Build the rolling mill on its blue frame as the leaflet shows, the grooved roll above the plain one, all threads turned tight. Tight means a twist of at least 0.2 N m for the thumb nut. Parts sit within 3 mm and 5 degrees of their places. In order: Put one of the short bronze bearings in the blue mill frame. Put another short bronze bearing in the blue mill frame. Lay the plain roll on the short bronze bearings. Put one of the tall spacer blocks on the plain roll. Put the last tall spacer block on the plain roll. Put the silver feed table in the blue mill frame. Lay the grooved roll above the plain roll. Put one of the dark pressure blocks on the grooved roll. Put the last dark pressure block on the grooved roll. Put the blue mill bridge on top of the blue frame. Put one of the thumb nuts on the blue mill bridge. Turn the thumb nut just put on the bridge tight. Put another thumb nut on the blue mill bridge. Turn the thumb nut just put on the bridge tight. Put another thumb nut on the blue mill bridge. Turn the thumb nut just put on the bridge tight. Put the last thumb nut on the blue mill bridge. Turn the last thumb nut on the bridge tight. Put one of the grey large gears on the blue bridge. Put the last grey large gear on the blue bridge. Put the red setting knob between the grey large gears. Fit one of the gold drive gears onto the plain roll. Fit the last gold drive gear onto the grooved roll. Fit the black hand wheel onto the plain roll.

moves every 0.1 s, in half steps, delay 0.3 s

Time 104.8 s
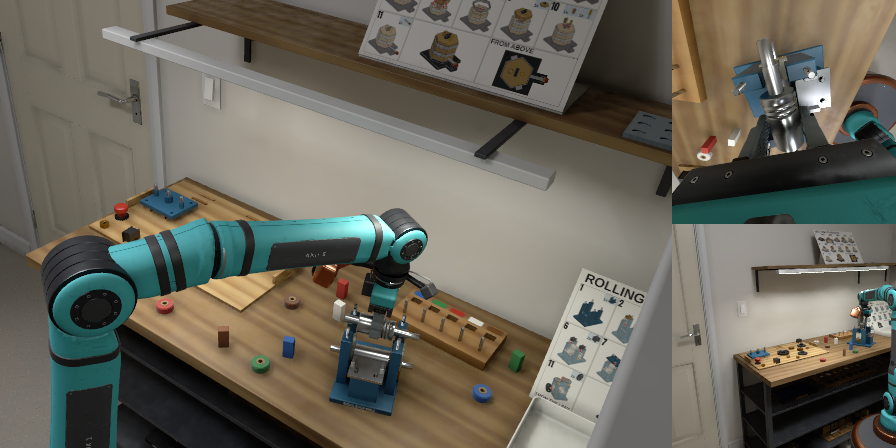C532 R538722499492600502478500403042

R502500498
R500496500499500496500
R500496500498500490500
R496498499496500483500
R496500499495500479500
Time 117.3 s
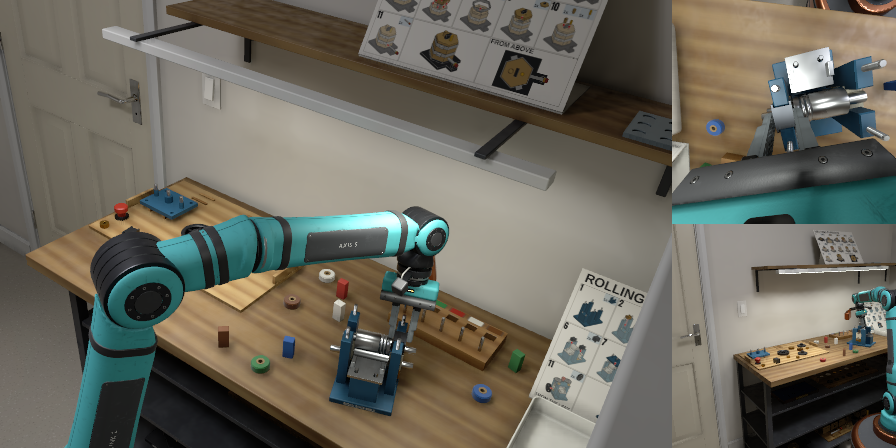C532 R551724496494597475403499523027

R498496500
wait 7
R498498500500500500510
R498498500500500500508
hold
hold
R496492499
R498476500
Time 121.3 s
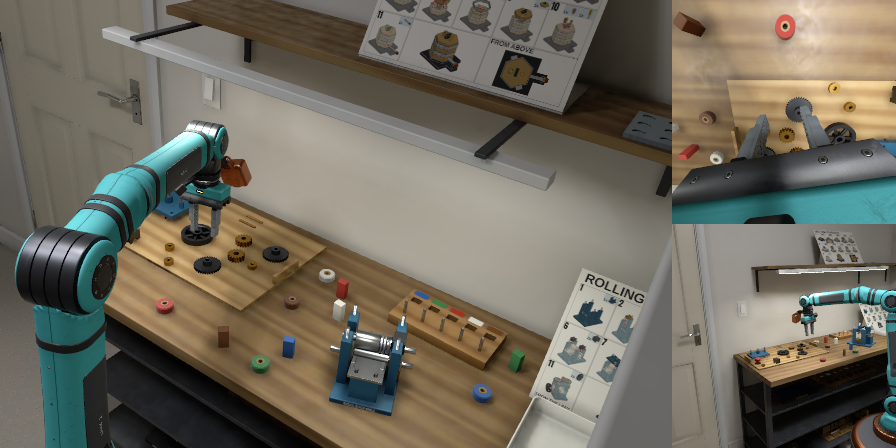C532 R434718574498600492407501537045

R354542596508506501500
R356546596506506499500
R361552595506506499500
R370554588506506499500
R388554574
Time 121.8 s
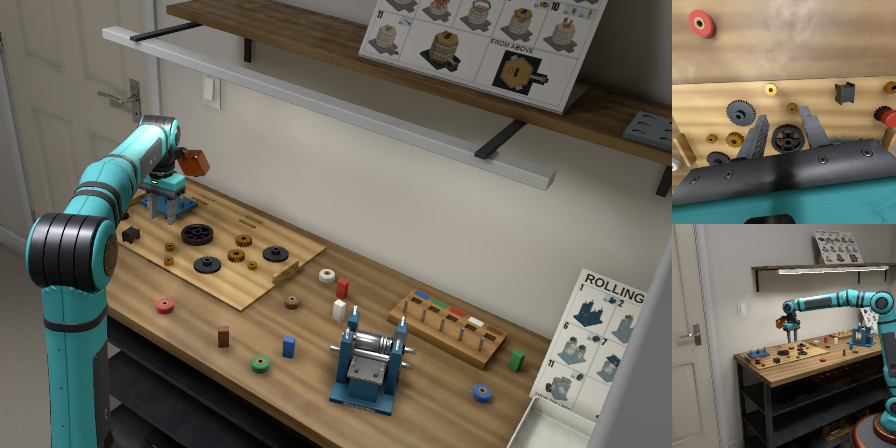C532 R405725594499600496409501541045

R424554549
R460550526504502501500
R486534510
R496516501
hold
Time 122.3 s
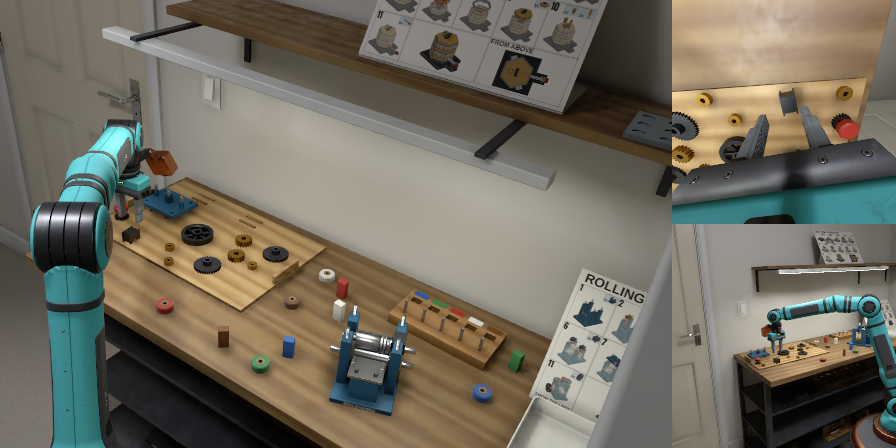C532 R382736609500600499410501543045

hold
R500498498
hold
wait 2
R503496496
hold
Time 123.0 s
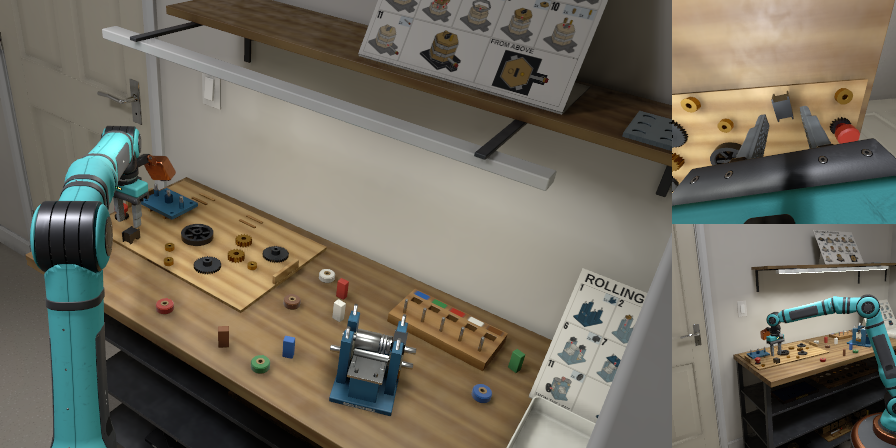C532 R381740610500600500410500544045

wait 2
R502500498
R502516498
R502534498
R500542498
R501538496
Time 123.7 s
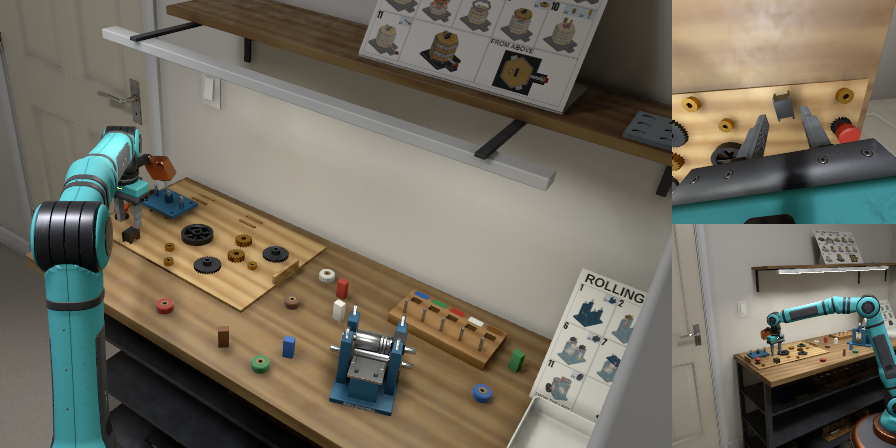C532 R381740609500600500410500544045

R501524496
R501510496500500500460
R500502498500500500460
R500498498500500500460
R500498498500500500473
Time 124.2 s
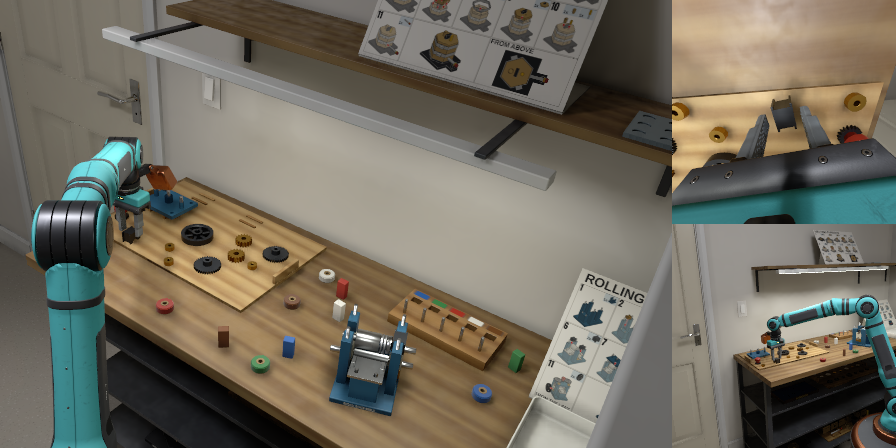C532 R381748609500600500410500544045

R500496498
R500480498
R503460496
R520432485
R543416470
R577416445500498500500
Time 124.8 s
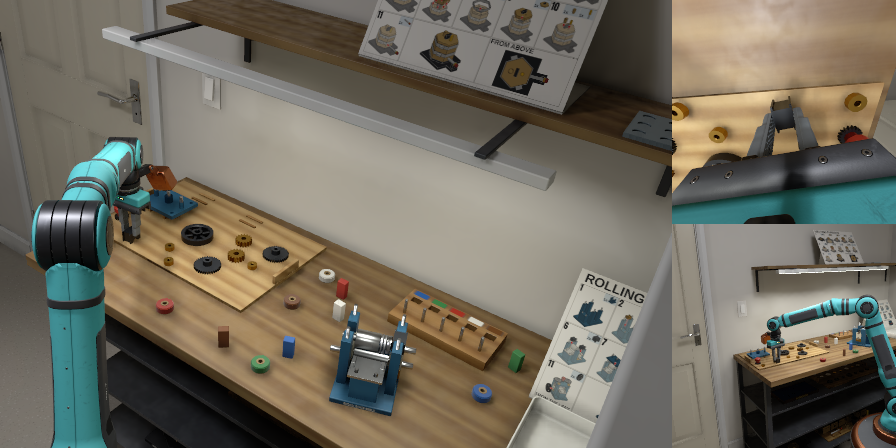C532 R381747610500600500410500544027

R604428427500496500500
R622444411
R630454404500494500500
R632460400
R634462399500494498500
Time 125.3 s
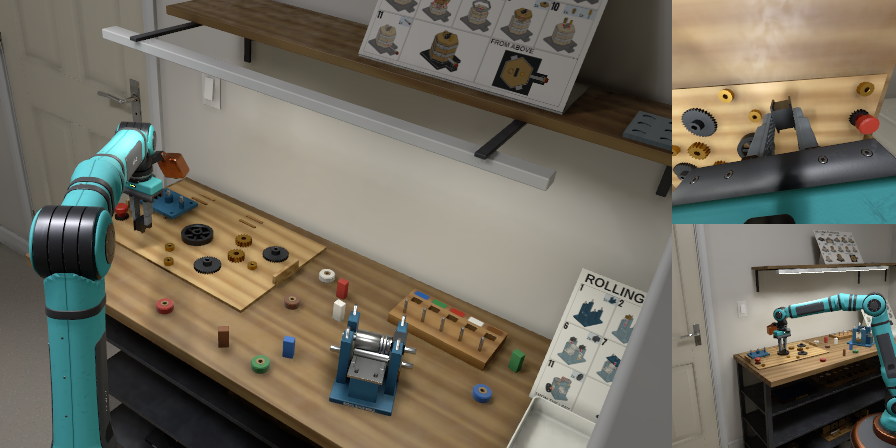C532 R394733601500600500410500543027

R634462399500494498500
R636464399500494498500
R636462399500494498500
R636464399498494498500
R634462399498494498500
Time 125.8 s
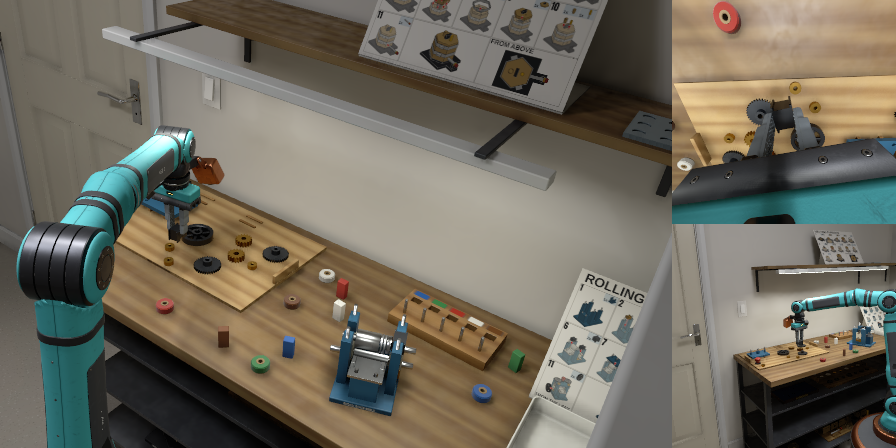C532 R421725582499600500408499539027

R634464399498494498500
R634464401500494498500
R634464399500494498500
R635468397500494500500
R635468395498494500500
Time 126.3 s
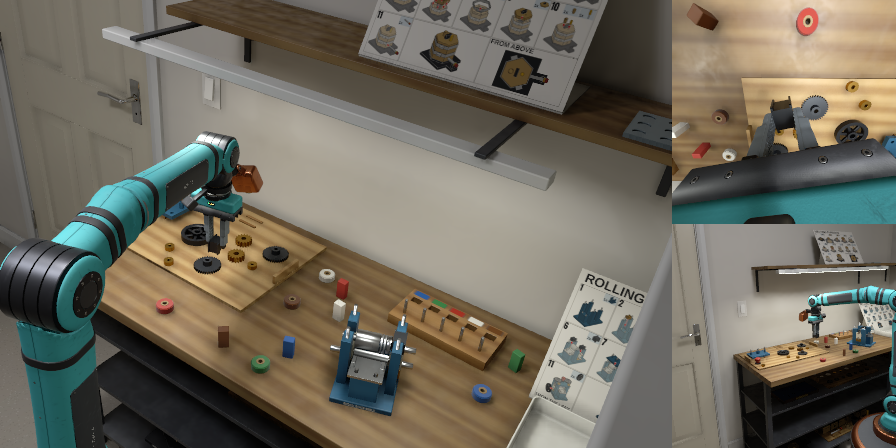C532 R449718562500600500406500535027

R635472395498492498500
R633472394498492498500
R631474392
R632476390500494498500
R632478390498494498500
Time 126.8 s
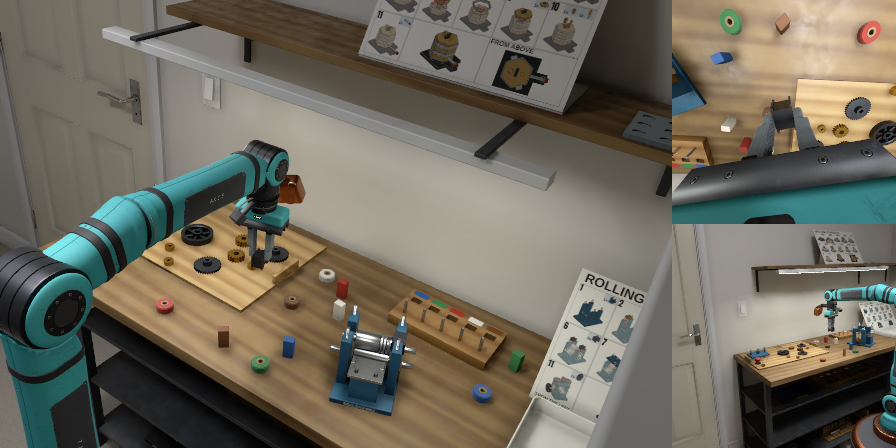C532 R476712542499600500405499531027

R630480390498492498500
R630480390498492498500
R628482390
R619486396498494500500
R605494408
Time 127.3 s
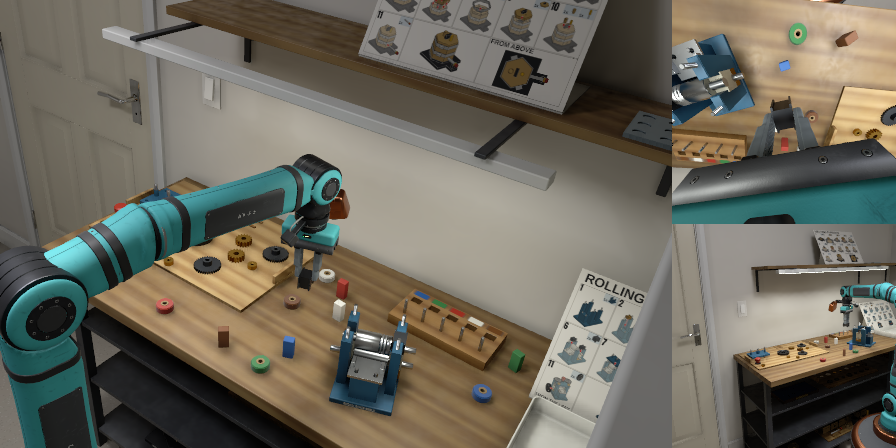C532 R503708520500600500404500526027

R574512438498496500500
R542526464
R516524486
hold
hold
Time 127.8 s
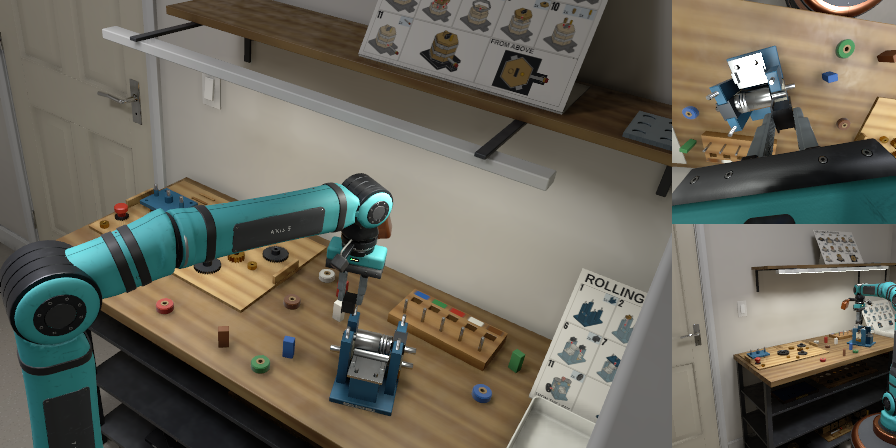C532 R524708503499600500403499523027

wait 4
R496496499
hold
hold
R494510501
R494524501500500498500
R494534501
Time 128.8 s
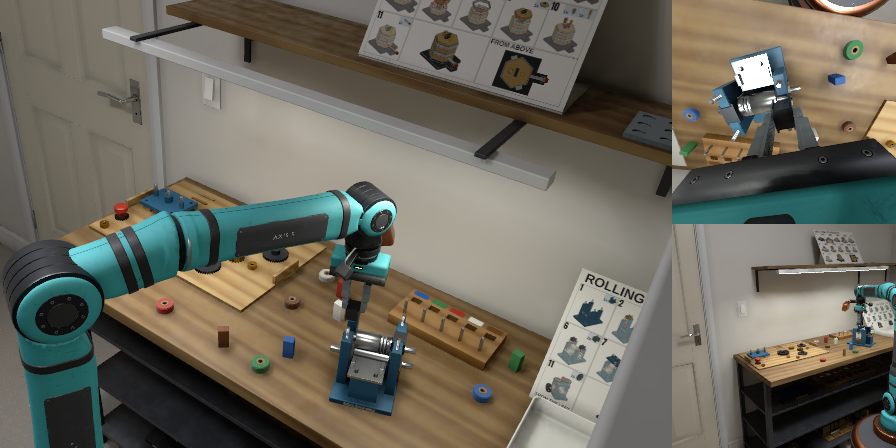C532 R526710502500600500403500523027

R496534499
R496528497
R498520500
R496512499
R494512501
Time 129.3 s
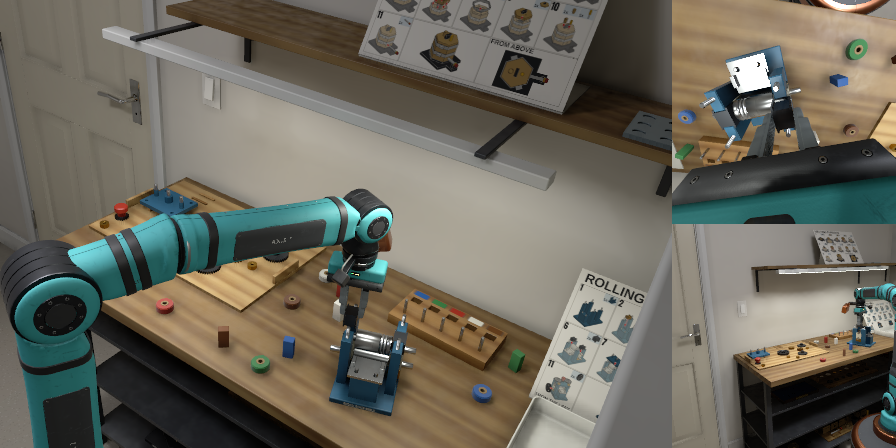C532 R525715502500600500403500523027

R494520501
R494526499
R494530499
R494528499
R494520501
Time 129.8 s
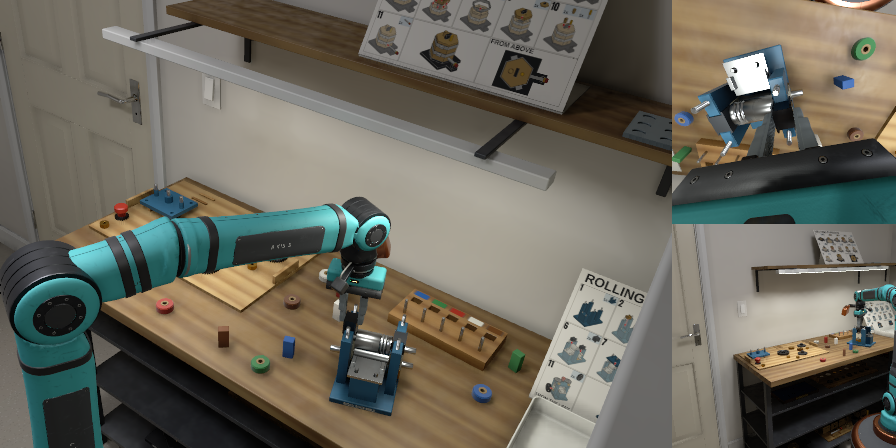C532 R525719502501600499403502523027

hold
hold
hold
hold
R498496500500500500500
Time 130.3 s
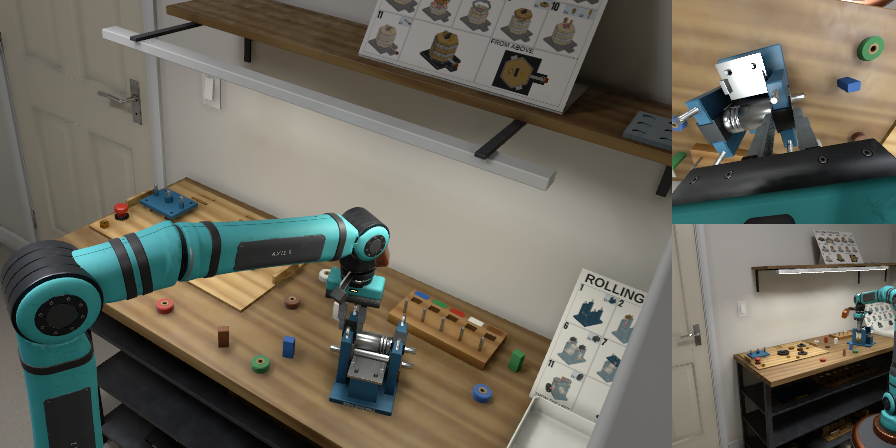C532 R525725502501600500403501523027

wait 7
R498498500500500500510
R498498500500500500508
hold
hold
R498494500
R494478499502500502500
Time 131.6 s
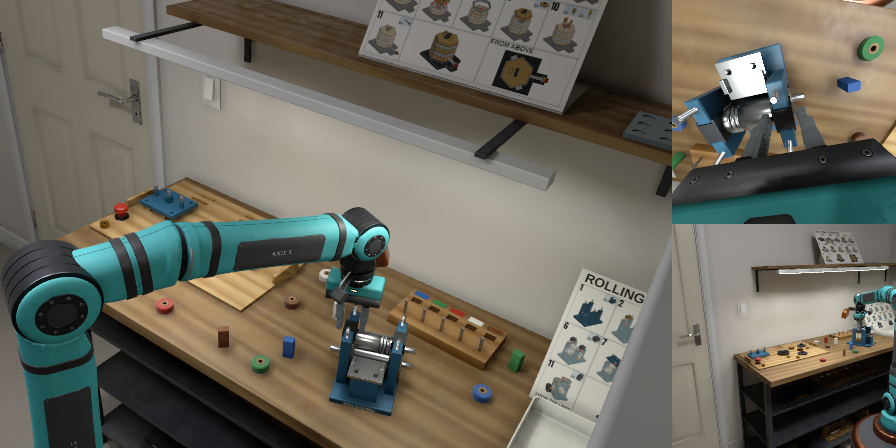C532 R525725502501600499403501523035

R490456502
R480430515
R464416537
R439426572500502500500
R412448602
R395468622500504500500
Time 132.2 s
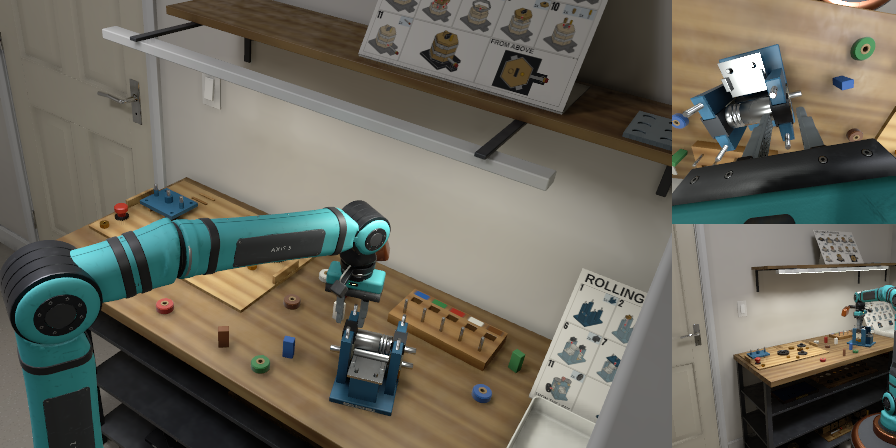C532 R524719503500600500403500523035

R389478631500502500507
R387484633
R387490633502502500500
R385498633502504500500
R385504633
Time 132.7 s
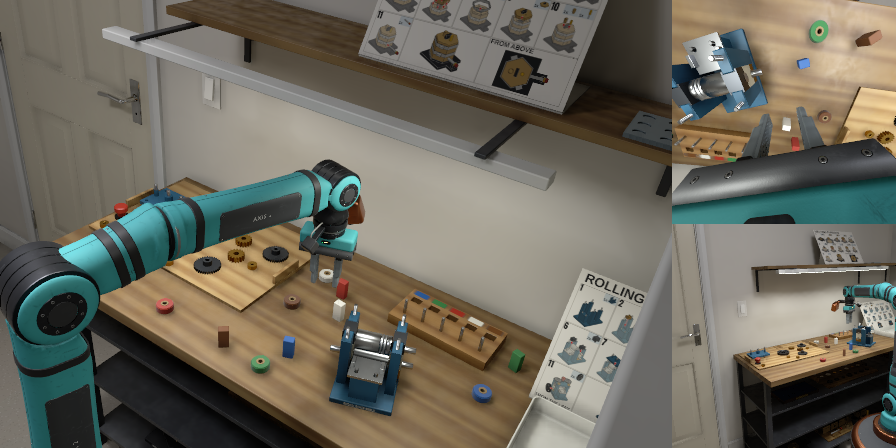C532 R508709522501600500403501524042

R385510635502504502500
R387514635
R387514633
R387514633502502500500
R387514633502504500500
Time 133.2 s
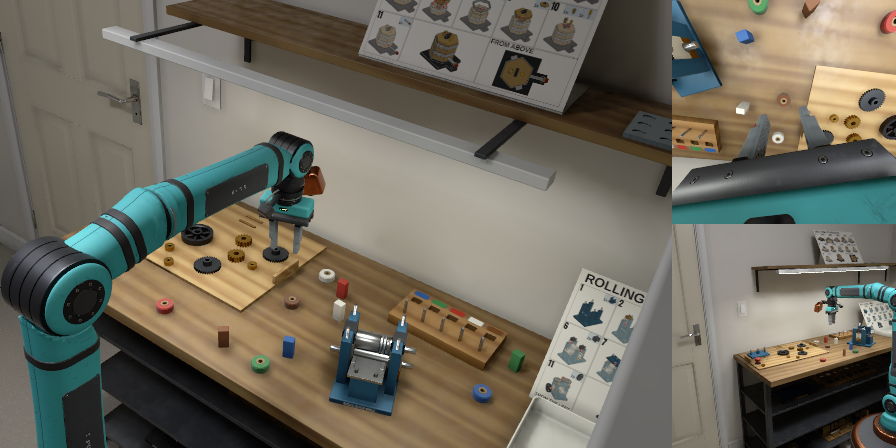C532 R485708549501600499403501526042

R387514633
R387514633
R387514633500502502500
R387514633500502502500
R389516633502504502500
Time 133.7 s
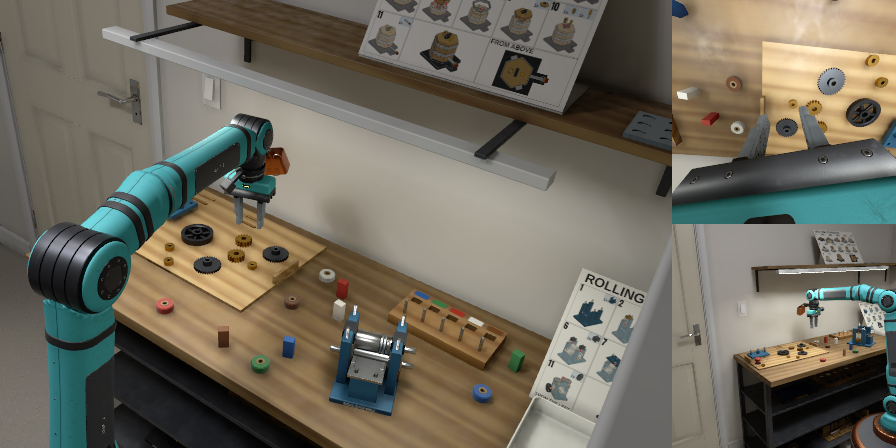C532 R462711576501600500404501528042

R389516633
R389516633
R389520633502502500500
R389524631500504500500
R390532629
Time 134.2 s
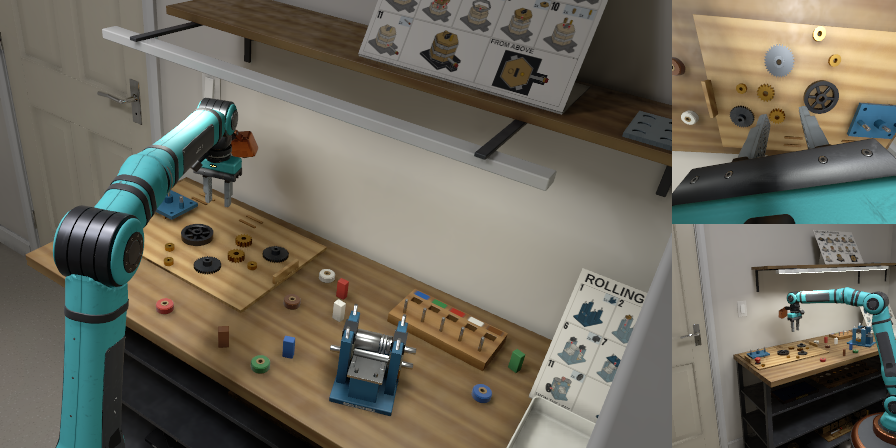C532 R439714603501600499404501530042

R392536629
R392542628502502502500
R395546624
R404550613502504502500
R417550597
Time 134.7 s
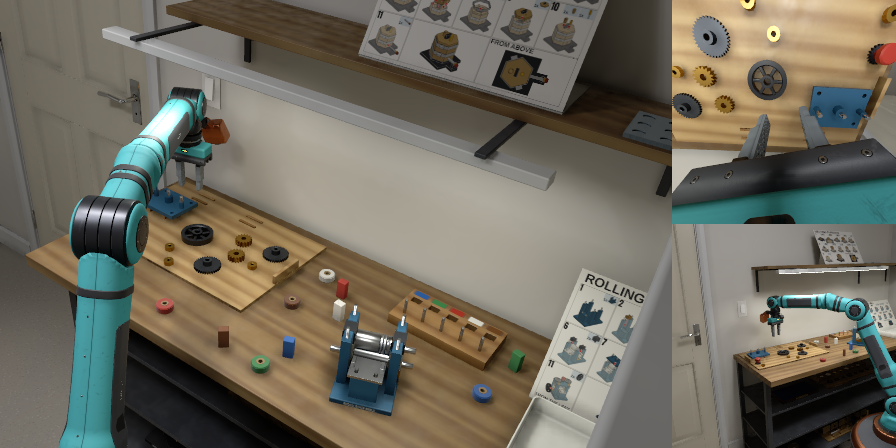C532 R416720630501600499405501531042

R446550563
R471546532
R491530509
hold
hold
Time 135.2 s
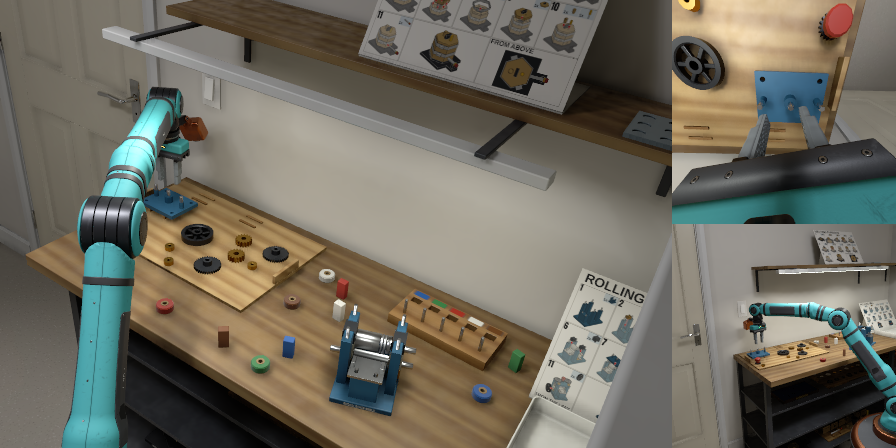C532 R398730652500600499406501533042

hold
hold
hold
hold
hold
R503496496
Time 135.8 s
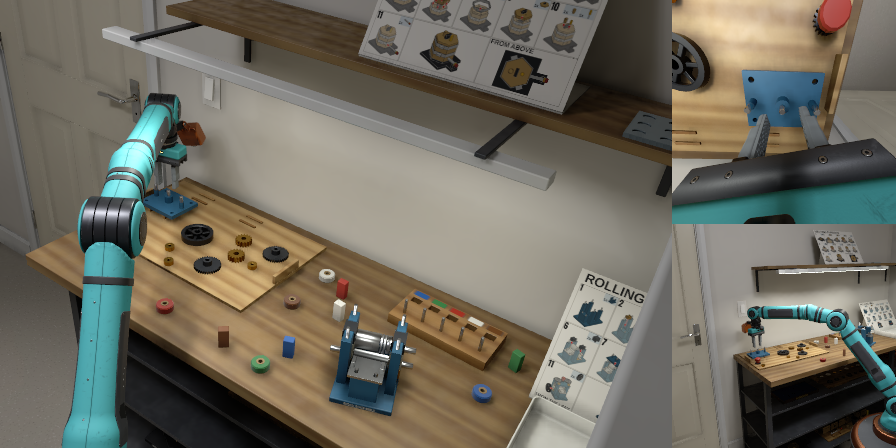C532 R396734654500600500406500533042

hold
hold
R501496496
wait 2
R501512496
R503530496
R503548496
R500556498
R500552498
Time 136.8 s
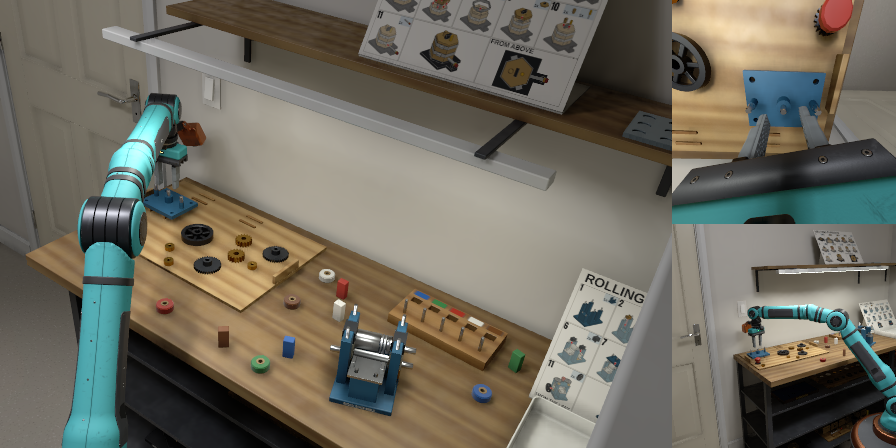C532 R397735653500600500406500533042

R500540498
R501524496
R500508498502500500460
R500500498500500500460
R500498498500500500466
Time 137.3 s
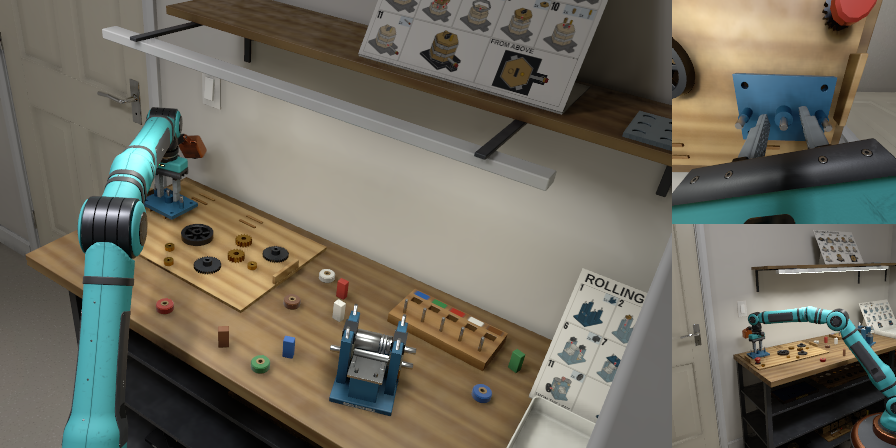C532 R397745653500600500406500533042

hold
R500494498
R500478498
R503458492
R522434473500498500500
R546414446502496500500
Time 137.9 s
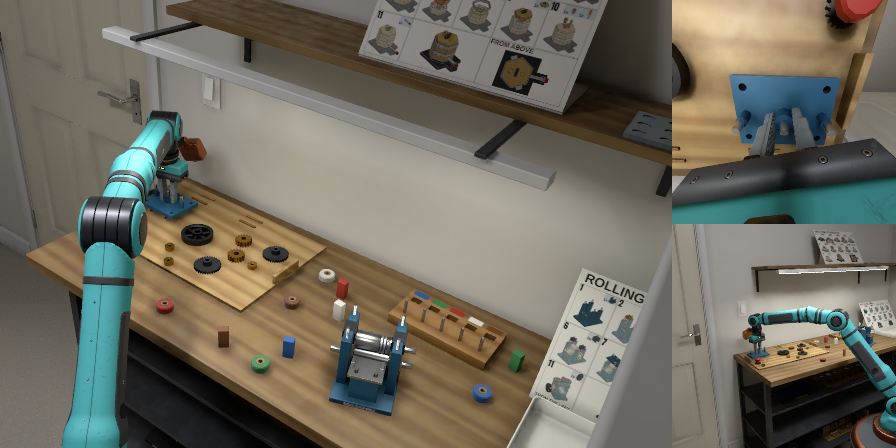C532 R397747653500600500406500533024

R575402416502494500500
R596408395502492500500
R606416382500492500500
R611426377500492500500
R614434375500492498500
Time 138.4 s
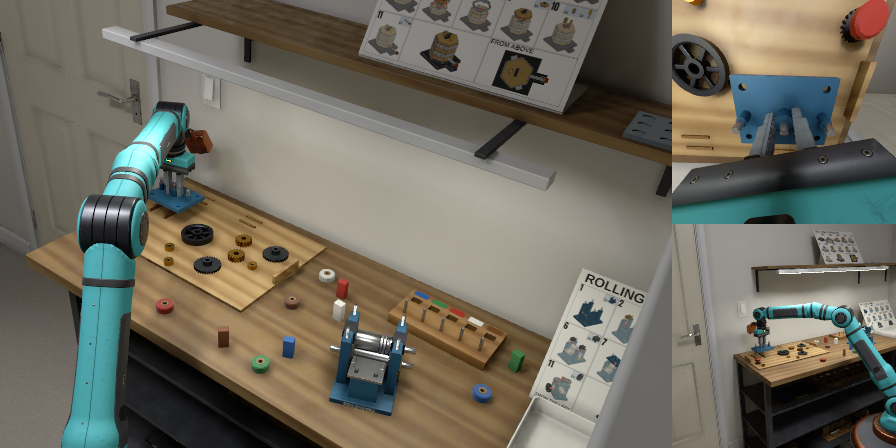C532 R405735645500600500405500531024

R614438373500492498500
R616444372500492498500
R618448372500492500500
R618454372500490500500
R618456370500490500500
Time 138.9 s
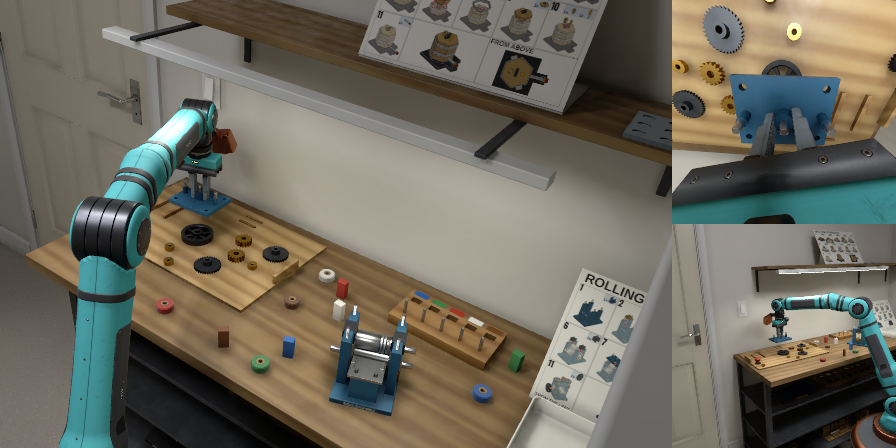C532 R428723621500600500403500525024

R618458370500492500500
R618458370500492500500
R620458370500492500500
R620458370500490500500
R620458370500492498500
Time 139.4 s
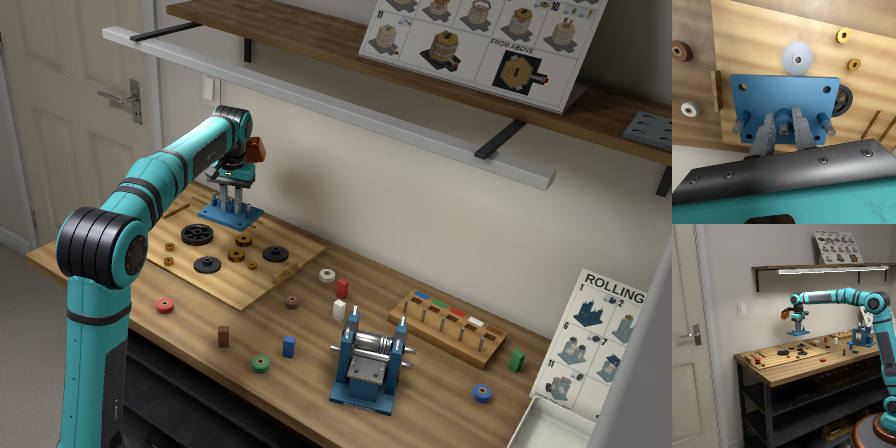C532 R452716595500600500402500519024

R618458370500492498500
R618460370500492498500
R618460370500490500500
R620460370500490500500
R620460370500492500500
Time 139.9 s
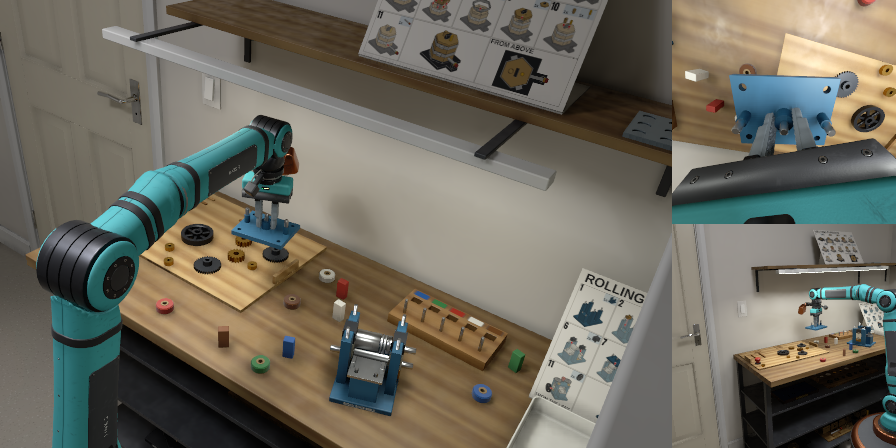C532 R477710569500600500401500513024

R620462370500492500500
R620468370500492500500
R620474370500492498500
R620480370498492498500
R621486368498490498500
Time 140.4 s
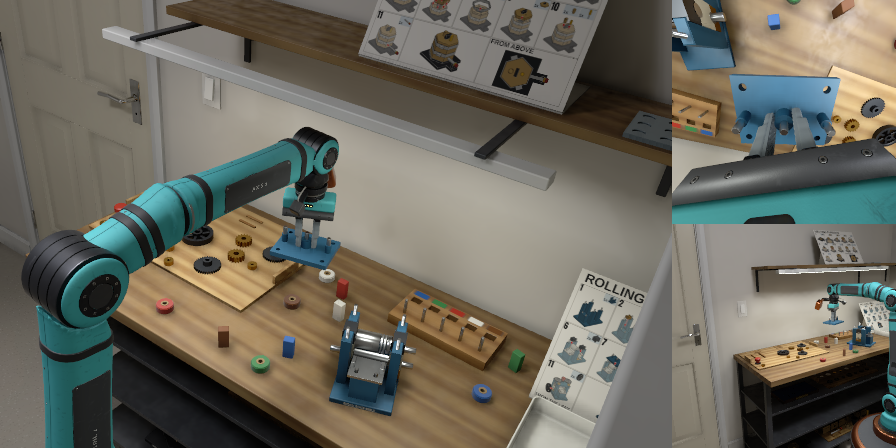C532 R501704544500600500400500506024

R620492370498490500500
R613498377500492500500
R599502391500494500500
R570516423
R539526457
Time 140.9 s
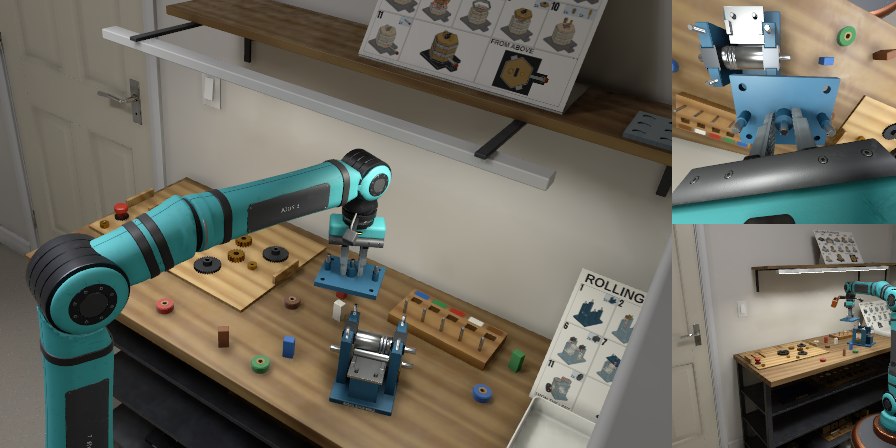C532 R526702518500600500400500499024

R515522484
hold
hold
hold
hold
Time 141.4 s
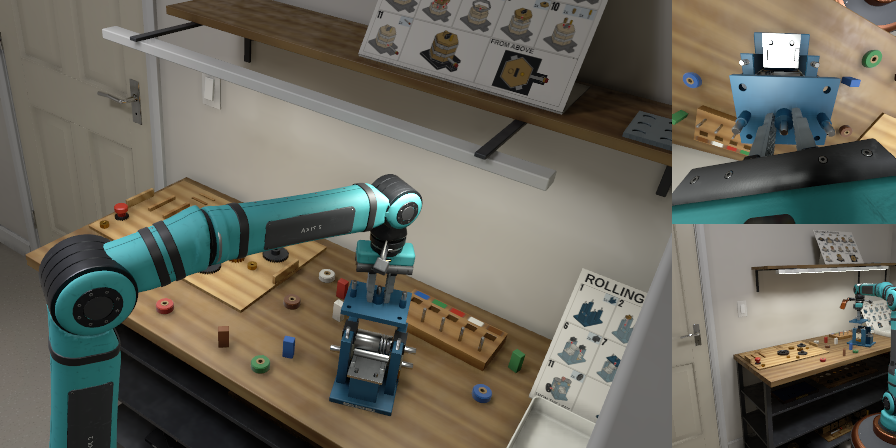C532 R538708506500600500400500497024

hold
R498490502
R495492503
hold
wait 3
R498490486500498500500
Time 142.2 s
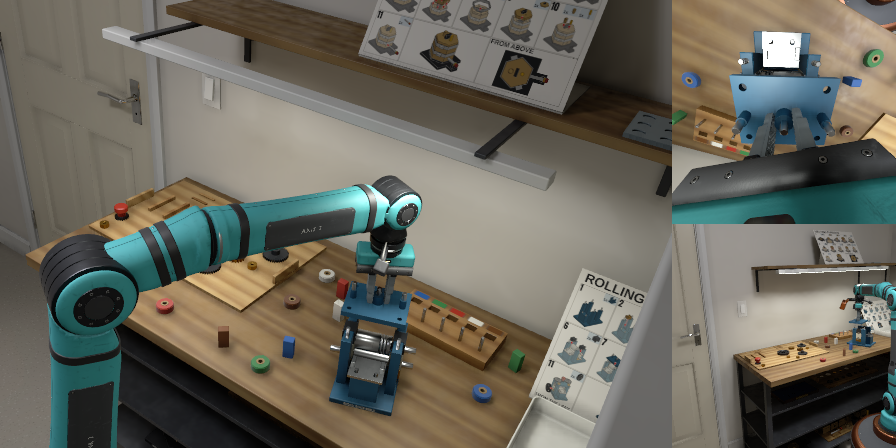C532 R538708506500600500400500497024

R498492471
R498492459
R498494459
R498502471
R498510484
R497514493
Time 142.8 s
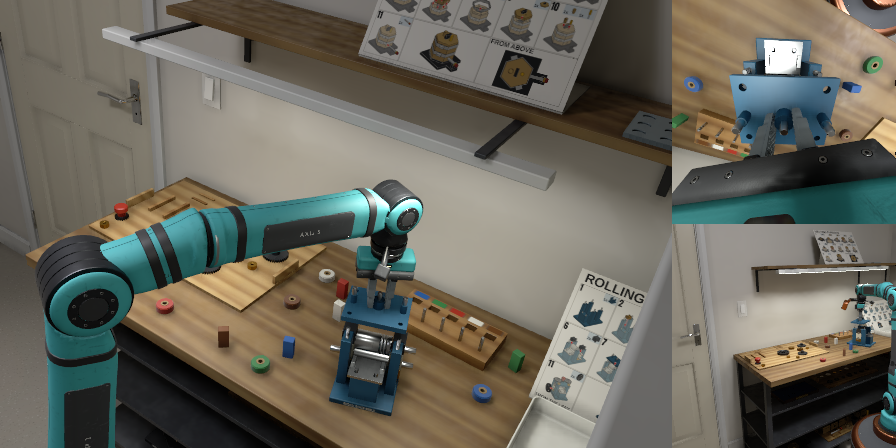C532 R538709502500600500400500496024

R496514499
R496518499
R496524499
R496524499
R496520499
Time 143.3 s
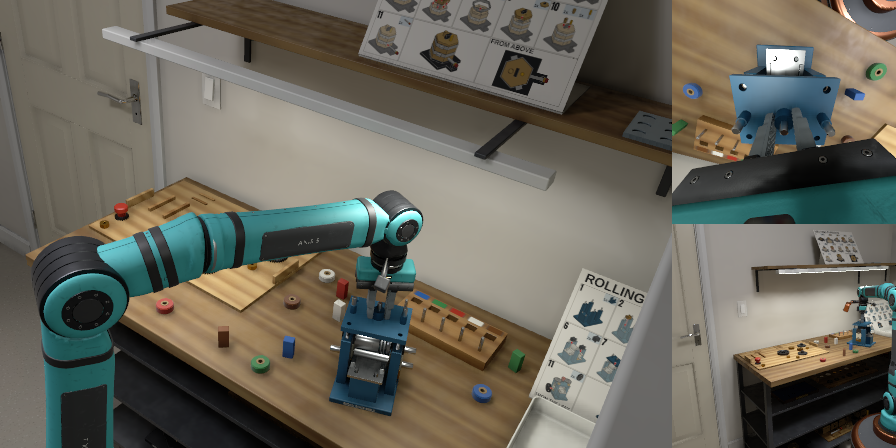C532 R538713499500600500400500496024

R498508500
hold
hold
hold
R496498499500500498510
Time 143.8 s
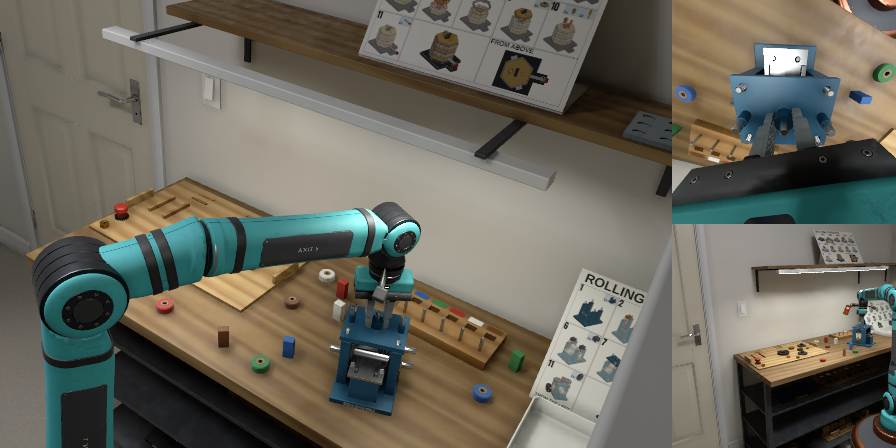C532 R538719499500600500400500496024

R496498499500500498508
R496498499
R498484502
R497464504
R488436512500494500500
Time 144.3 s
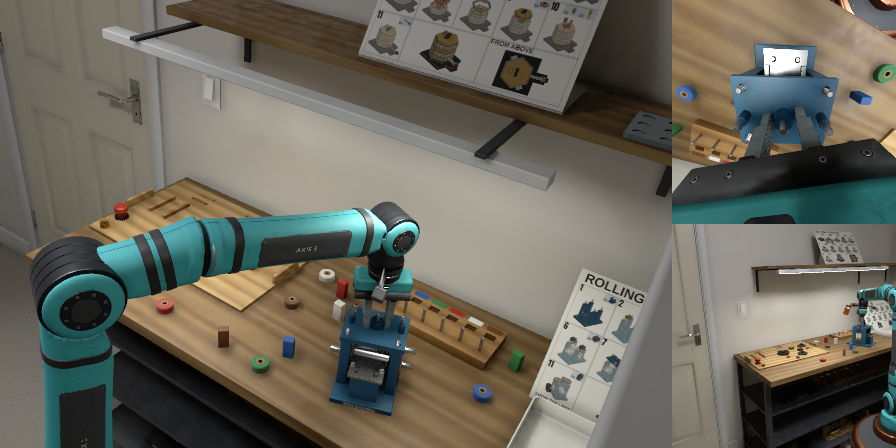C532 R538718499501600500400501496032

R476418527500486500500
R449428559500470500500
R424452592500454500511
R404484615500440502500
R396502626500436500500
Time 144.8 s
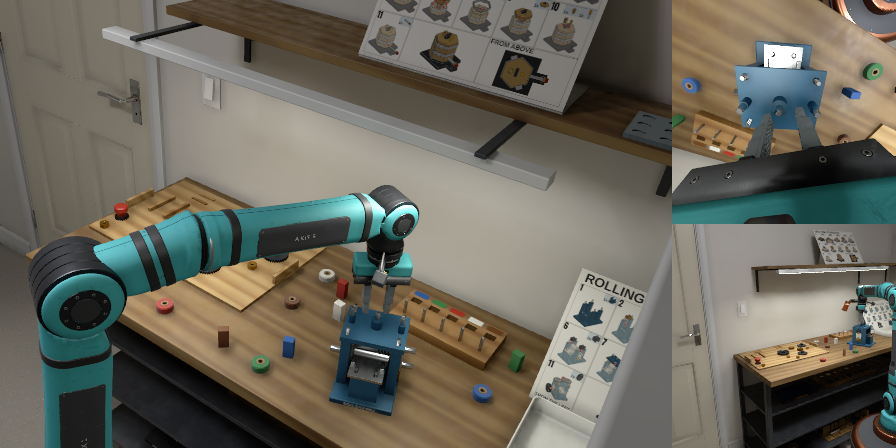C532 R536709501501600500400501492032

R394520626500434502500
R394532626502436500500
R394542626502436502500
R397544624502436502500
R397546624500436502500
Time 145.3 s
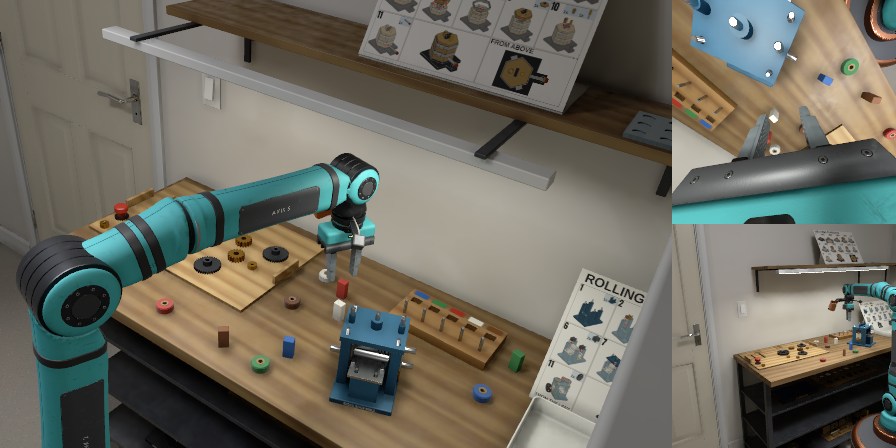C532 R517707524501600499412500452043

R397544624502434500500
R397546624502434500500
R397548624502436502500
R399554622502438502500
R399562620500438502500
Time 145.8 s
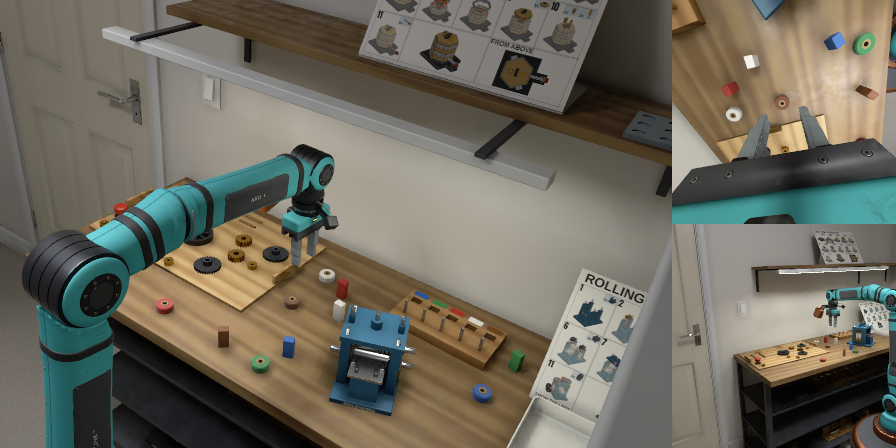C532 R496716550501600500442500419043

R404570617502440500500
R409578610502442500500
R421582595502450502500
R434580577502460502500
R456570550500474502500
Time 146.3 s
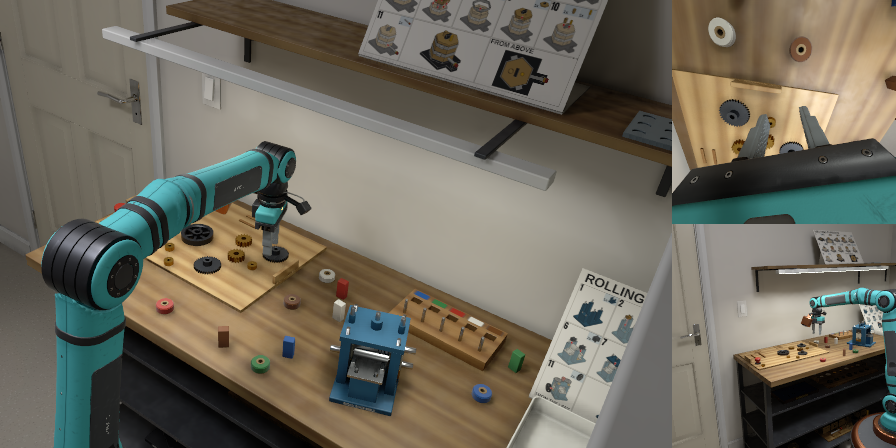C532 R476728574501600500482500402043

R476556527
R491536509502494500500
R498516502502498500500
hold
hold
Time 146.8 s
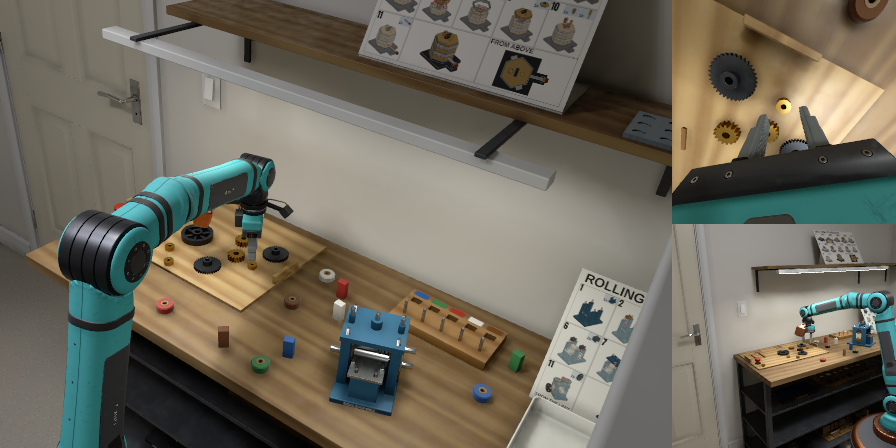C532 R465742587500600499505499400043

hold
R501498496
R501498494
R503498492
hold
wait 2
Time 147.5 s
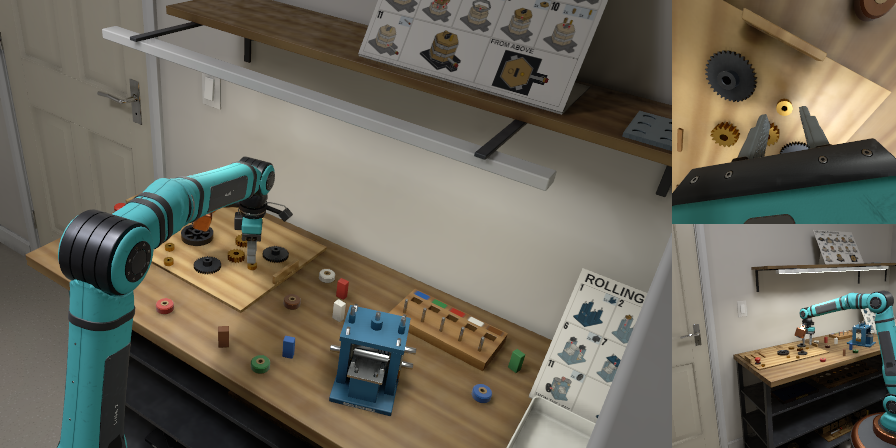C532 R465744587500600500505500400043

R500516498
R498534498500498500500
R498544498
R498538498
R500524498
